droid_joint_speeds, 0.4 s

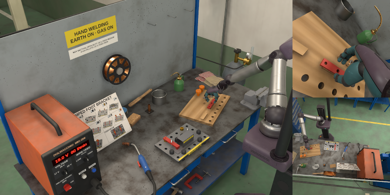R joints 57 57 45 97 -53 12 -6, 589 -160 67, 2 -7 -100, 96 29 0, 34, tips 15 22 124, 23 71 125, 7 72 125, -10 40 66, -21 39 60. Torso joints 746. Base. Camera -437 1335 1332, 63 -54 -57, -67 -74 -5

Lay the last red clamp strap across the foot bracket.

[-0.10, 0.07, -0.15, -0.02, -0.04, -0.13, 0.04, 0.65, 0.000, 0.000, 0.000, 0.000, 0.000, 0.000, 0.000, 0.000, 0.000, 0.000, 0.000, 0.000, 0.000, 0.000, 0.000, 0.000, 0.000, 0.000, 0.000]
